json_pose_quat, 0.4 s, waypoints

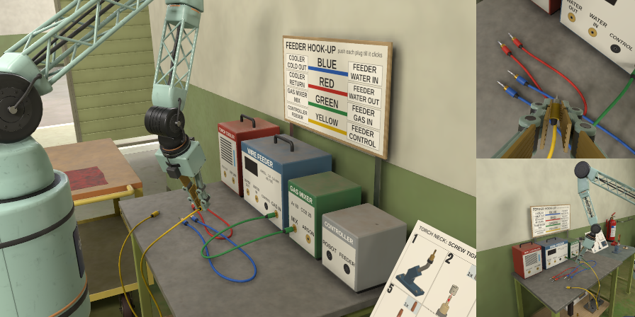R 541 277 125, 34 26 -90, 59 -81 -1, 16. Camera 117 -1075 726, 37 88 -31, 92 -40 -5
{"arm": {"position": [0.541, 0.277, 0.125], "rotation": [0.072, -0.929, -0.299, -0.206], "gripper": 0.016}}

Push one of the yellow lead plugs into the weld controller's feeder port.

{"arm": {"position": [0.585, 0.137, 0.131], "rotation": [0.039, -0.960, -0.203, -0.189], "gripper": 0.000}}
